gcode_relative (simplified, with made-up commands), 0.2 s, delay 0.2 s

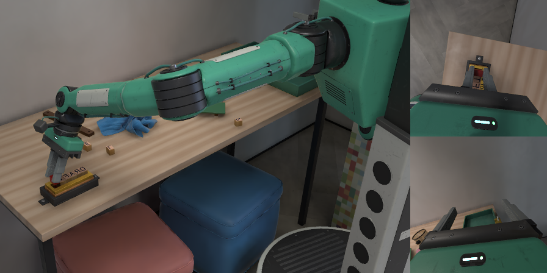R 635 -205 995, 96 27 -7, 26 -96 -14, 110. L 262 862 814, -12 38 -92, 96 29 0, 21. Base. Camera -898 1063 1648, 74 -41 -53, -47 -88 4

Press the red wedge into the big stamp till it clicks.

T2 G91 G1 X-0.2 Y0.3 Z-4.8 A0.0 B0.0 C0.0 S0.0
